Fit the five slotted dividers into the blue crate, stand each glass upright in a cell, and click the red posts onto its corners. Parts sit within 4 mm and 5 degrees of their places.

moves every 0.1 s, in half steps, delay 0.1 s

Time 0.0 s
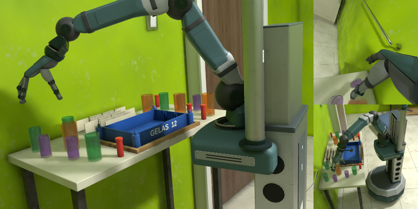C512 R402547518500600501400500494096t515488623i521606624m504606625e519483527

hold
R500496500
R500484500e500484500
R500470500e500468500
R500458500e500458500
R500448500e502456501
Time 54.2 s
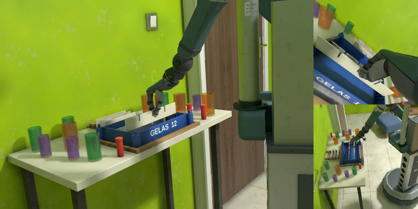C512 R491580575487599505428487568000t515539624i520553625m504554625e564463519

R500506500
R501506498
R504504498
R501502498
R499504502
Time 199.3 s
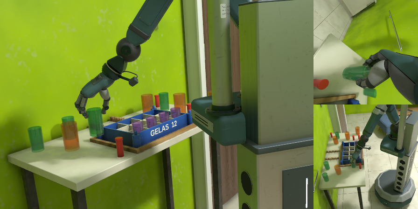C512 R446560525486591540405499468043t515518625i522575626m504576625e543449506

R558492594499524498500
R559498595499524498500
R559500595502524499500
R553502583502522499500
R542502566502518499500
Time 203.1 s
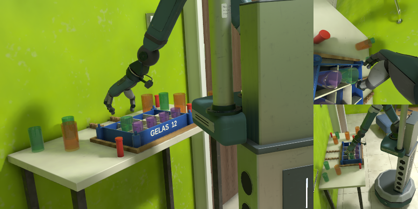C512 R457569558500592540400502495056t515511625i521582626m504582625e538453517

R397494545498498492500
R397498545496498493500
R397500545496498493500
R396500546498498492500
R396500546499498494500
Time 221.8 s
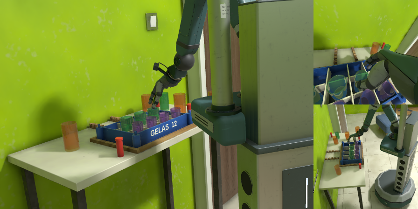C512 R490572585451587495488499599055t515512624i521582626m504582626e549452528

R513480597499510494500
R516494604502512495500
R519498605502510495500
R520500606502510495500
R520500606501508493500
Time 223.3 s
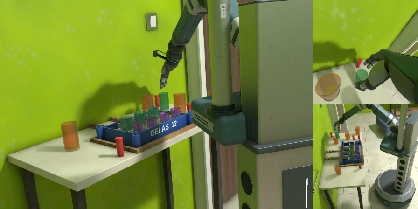C512 R502568666465594502507500600058t515510625i521584626m504584625e549478564

R504522512502500499500
R501518502
hold
R502500499
hold
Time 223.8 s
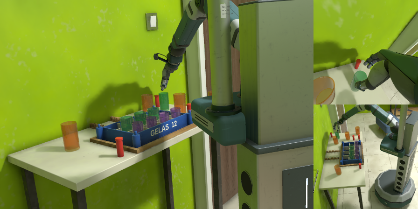C512 R502572668466594503507500600059t515510625i521584626m504584625e549480566

hold
hold
R501524497
R501548497
R502554499
R500542500
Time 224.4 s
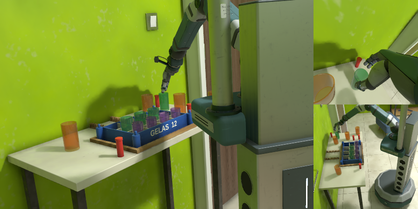C512 R502578668466594503507500600059t515510625i521584626m504584625e548484568

R502522499
hold
hold
R500500500t500505500i500496500m501495500
hold
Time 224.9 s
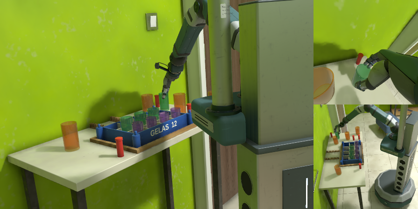C512 R503582668466594503507500600057t515511625i521583626m504583626e548485568

Rt500505500m500495500
Rt500504500i500495500m500495500
Rt500504500i500495500m500495500
Rt500504500i500495500m500495500
Rt500500499i500499500m500499500
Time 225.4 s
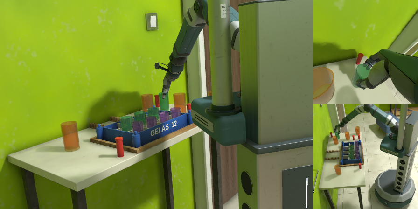C512 R503582668466594503507500600045t515516625i521577626m504576626e548485568

Rt500505499i500496499m500499499
Rt501511499i500494499m500497499
Rt501514498i500492498m500496498
Rm500496499
Rt501514498i500490499m500494499
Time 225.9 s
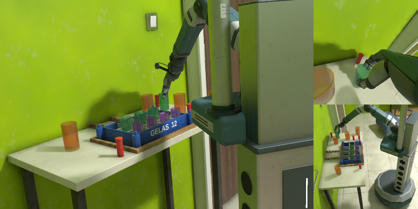C512 R502582668466594503507500600043t515518624i521576625m504575625e548485569

Rt501513498
Ri499490499
hold
R500494500
R499462498
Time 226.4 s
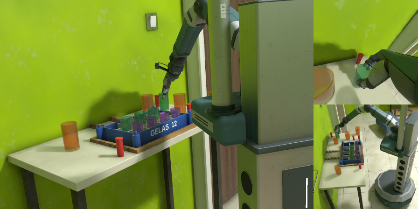C512 R502582668466594503507500600042t515517624i521576626m504574625e548485568

R500426496
R501404479
R500406460497498499500
R498428434499496498500
R497452410500494500500
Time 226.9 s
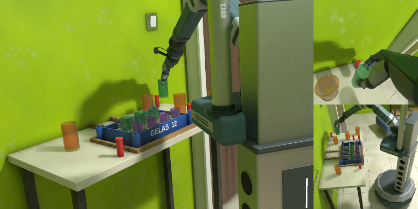C512 R503562662466594502506500600042t515517624i521576626m504574625e550474561

R496476394500492500500
R496492390499492498500
R496500390497492499500
R496500390498492501500
R495500388500490500500
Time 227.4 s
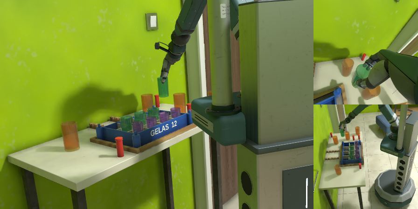C512 R503558631466594500499500600042t515517624i521576626m504574625e554456539

R495500388499488498500
R495500388497488499500
R494500391498488501500
R495500406498490501500
R495502428497490499500
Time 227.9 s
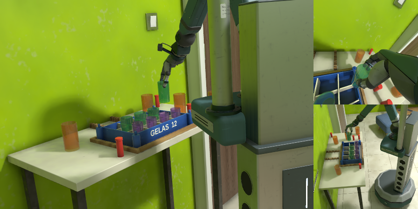C512 R503558602466594497489499599042t515517624i521576626m504574625e559448523

R495510460
R495516485
R496514497
hold
hold
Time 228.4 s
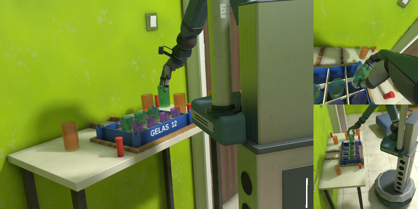C512 R502561597466594495486501599042t515517624i521576626m504574625e559448521

hold
hold
R501522502
R502548504502498499500
R502568504
R501576502
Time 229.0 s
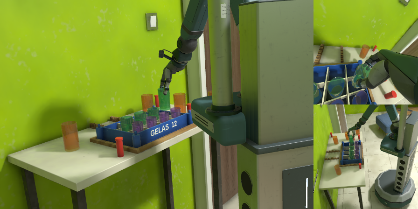C512 R502568598467594495485500599042t515517624i521576626m504574625e555450528

R500568500
R500552500
R502526499
hold
R502500499
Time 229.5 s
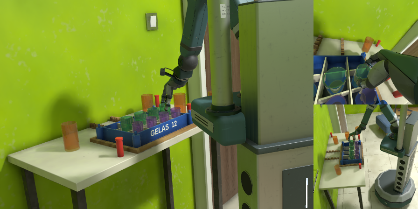C512 R502581598467594495485500599042t515517624i521576626m504574625e550455536

hold
Rt500510499i500493499m501496499
Rt500503500i500498500m500499500
Rt500499500i500501500m500501500
Rt500497500i500503500m500503500
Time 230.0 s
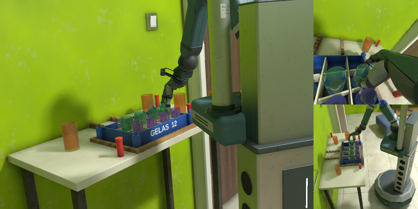C512 R502581598467594495485500599045t515516625i521577626m504576626e550455536

Rt500495500i500505500m500505500
Rt500495500i500506500m500507500
Rt500497500i500504500m500505500
Rt500499500i500501500m500502500
R500494500
R504466503
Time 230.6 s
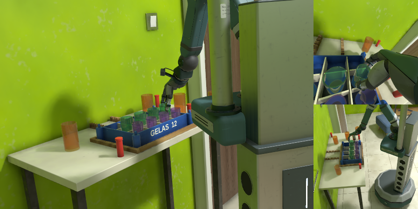C512 R502581598467594495485500599056t515511624i521582626m504582625e550455536

R510436506501504502500t500501500
R529428517501510502500
R550440528499518503500t500494500i500506500m500506500
R568464542499526507500
R581486549500530509500
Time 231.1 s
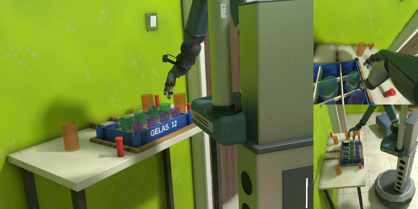C512 R508567601465594498493500600056t515511625i521583626m504582626e558450527

R588498554502532508500
R591502557501532506500m500501500
R591502557501530506500
R593502556503530505500
R594502558504530507500
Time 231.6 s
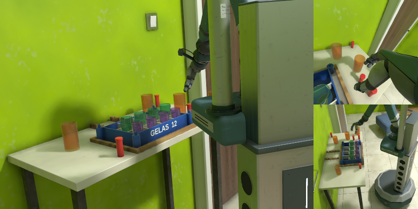C512 R532565617459591510524500597067t515506624i521588626m504588625e565450531

R594500558504530507500
R593500556504530507500
R591502552504528507500
R579502545503522505500
R560504535502516504500
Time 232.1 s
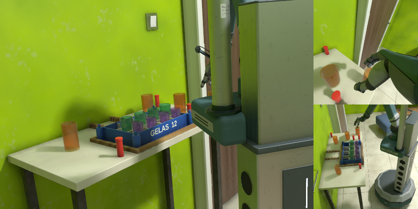C512 R554565632457587524548500588067t515506624i521588626m504588625e571453539

R536514518503508501500
R514524506
R505518502
R503506501500500500500
R502500499
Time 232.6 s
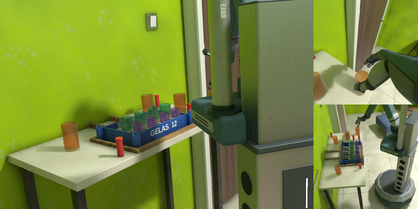C512 R560569636457586527553500585067t515506624i521588626m504588625e572455543

hold
hold
hold
R501524497
R503546496
R503550496498500501500
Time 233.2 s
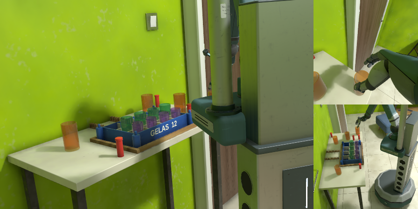C512 R561571636458586527553500585067t515506624i521588626m504588625e572456544

R501540497
R500522500500500500500
R500508500
hold
Rt500505500i500497500m500495500
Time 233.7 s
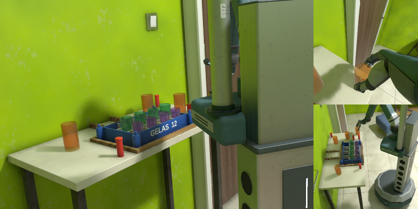C512 R561579635458587526553500585067t515506624i521588626m504588625e572460550

hold
Rm500495500
Rt500504500i500497500m500495500
Rt500504500i500497500m500495500
Rt500504500m500500499
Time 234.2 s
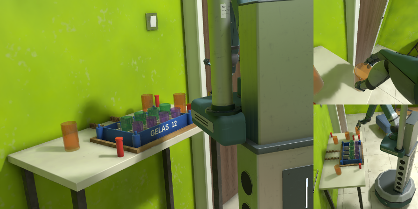C512 R561579635458587526553500585057t515511624i521584626m504582626e572460550

Rt500504500i500496500m500501500
Rt500499500i500496500
Rt500499500i500500499
Rt501505499i500498499m500498499
Rt501512499i500496499m500496499
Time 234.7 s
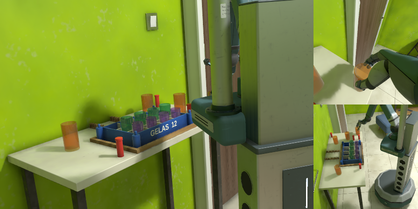C512 R561579635458587526553500585053t515514624i521582625m504582625e572460550

Rt501514498i500492499m500495499
hold
Rt500512498i499490499m500494499
hold
Rt501512499
Rt501513499
R500492500
R500462500
R498426501
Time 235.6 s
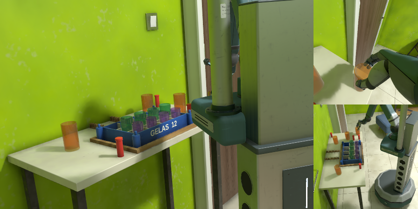C512 R561578635458587526553500585051t515515624i521581625m503580625e572458548

R490400494500498500500
R476398488500494500500
R450416476500488500500
R425440466500484500500
R409466457500480500500
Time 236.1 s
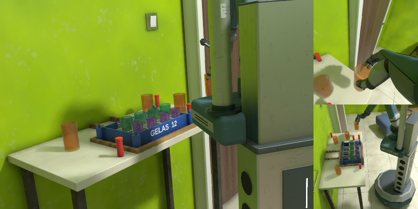C512 R553555632456587524548500588051t515515624i521581625m503580625e570449528

R401488454500476500500
R395498452500476500500
R393500453498476501500
R394498450498474501500
R394500450501474502500
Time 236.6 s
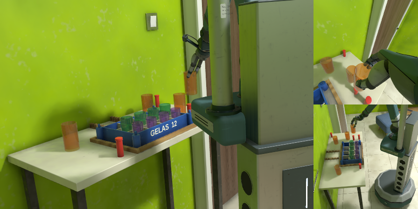C512 R528552619452587514528500596051t515515624i521581625m503580625e566447522

R392500451501474502500
R392500451500474500500
R392500451500474500500
R394498450501474502500
R394498450499476503500
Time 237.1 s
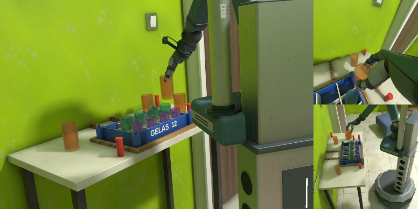C512 R501552605451587503505500600051t515515624i521581625m503580625e560447520

R397500451498476501500
R409500456500478500500
R428502464501484502500
R458510479499492503500
R485516492
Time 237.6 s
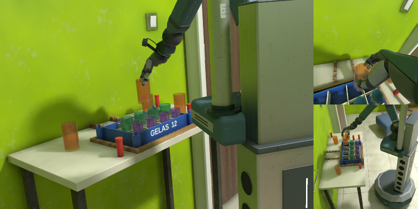C512 R479552595450587494487500599051t515515624i521581625m503580625e554449521

R496512497
hold
R499500498
hold
hold
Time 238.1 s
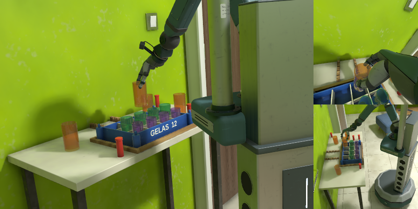C512 R478555594450586493487500599051t515515624i521581625m503580625e553449522

hold
R501518502499498498500t500513498i500492500m501495500
R501538502
R499554503
R501562502500500500500
R503566501
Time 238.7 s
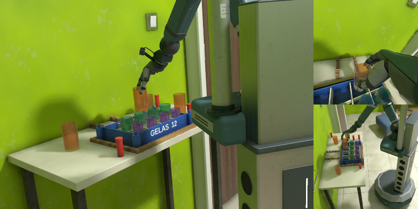C512 R478563594451587493486501599051t514515624i521581626m504581626e548453529

R500564500
R500554500
R502540499
R503520501
hold
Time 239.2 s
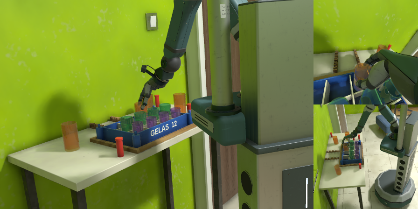C512 R478578594451587492486501599051t514515624i521581626m504581626e541458536

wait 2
R500500500t501507500i500496500m500497500
Rt499500500i500499500m500499500
Rt500498500i500502500m500502500
Rt500496500i500504500m500504500
Rt500494500i500506500m500506500
Rt501495500i500504500m500504500
Ri500501500m500501500
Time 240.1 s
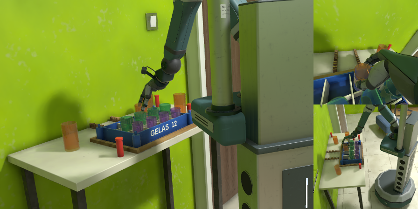C512 R478578594451587493486501599061t514510624i521586626m504586626e541459536

Rt501499500
R503482501
R504450504
R519436520501504497500
R541446542500508496500
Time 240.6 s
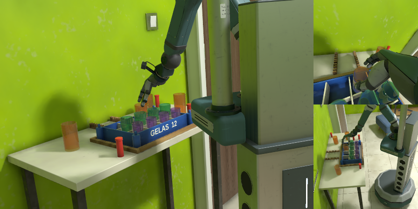C512 R479571595451587493487500599063t515508624i521586626m504586626e544456533

R558466562501512493500t500498500i500502500m500502500
R567486571501514493500
R572496576503514492500
R572500576502512490500
R573500578500512491500
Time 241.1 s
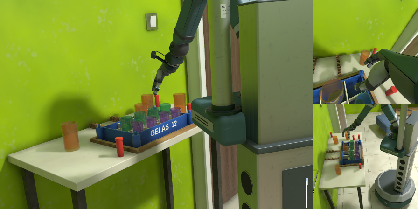C512 R495565613457590499498500600066t515506624i521588626m504587626e552454534

R575500577500512491500
R575500577501512493500
R575498577501512493500
R568500569500510491500
R556500557501506493500
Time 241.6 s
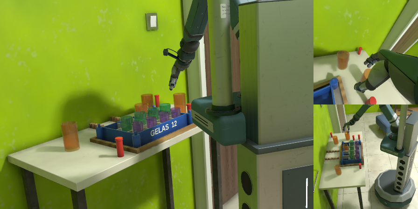C512 R515565635464593503509500600066t515506624i521588626m504588626e557457543

R539506538500504496500
R520518517
R507522505
R503512501
hold
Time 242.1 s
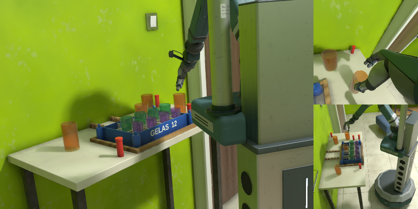C512 R520569640466594504511500599066t515506624i521588626m504588626e558460548

hold
R500500500
hold
hold
R501524497
R502548495501500502500
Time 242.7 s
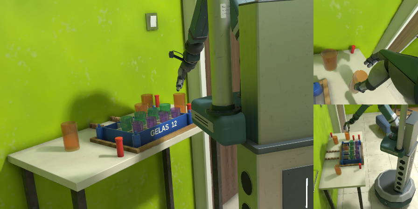C512 R520571639466594504511500599066t515506624i521588626m504588626e557461549

R501552497
R501542497
R500522500500500500500
hold
R500500500
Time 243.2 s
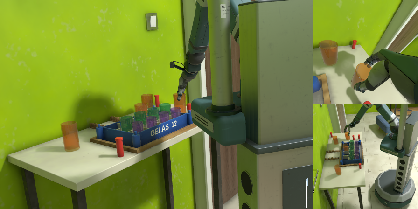C512 R520579639466594504511500599066t515506624i521588626m504588626e556465553

Rt501505500i500497500m500495500
hold
Ri500497500m500495500
Rt500505500i500496500m500494500
Rm500494500
Rt500504500i500496500m500499499
